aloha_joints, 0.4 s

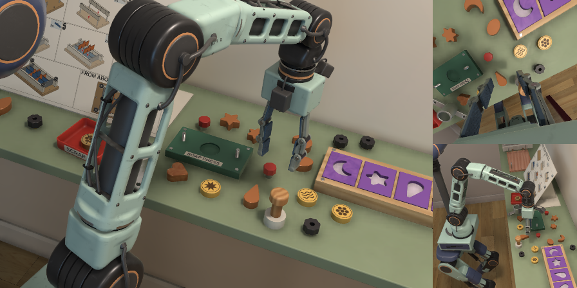R joints 8 13 -4 96 1 71 -7, 475 -88 1047, -1 0 -100, -8 -100 0, 59. Torso joints 293. Camera -412 -400 1794, 70 36 -62, 51 -85 9
[0.142, 0.225, -0.061, 1.683, 0.013, 1.241, -0.121, 0.42, 0.293]

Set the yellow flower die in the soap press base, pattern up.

[0.280, 0.360, -0.130, 1.504, 0.045, 1.279, -0.248, 0.42, 0.293]
